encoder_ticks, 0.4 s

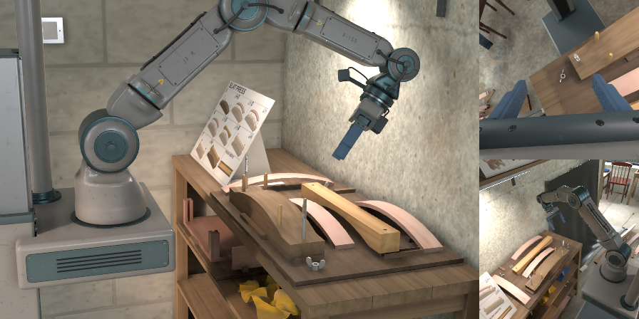R joints 2 41 -13 75 0 99 13, 532 -104 253, -57 -1 -82, 38 88 -27, 88. Torso joints 536. Base. Camera -91 -1303 596, 30 92 -26, 95 -31 1
2070,2514,1902,2900,2044,3172,2200,88,536,0,0,2048

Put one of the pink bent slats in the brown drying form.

2092,2622,1911,2764,2210,3194,2371,85,536,0,0,2048
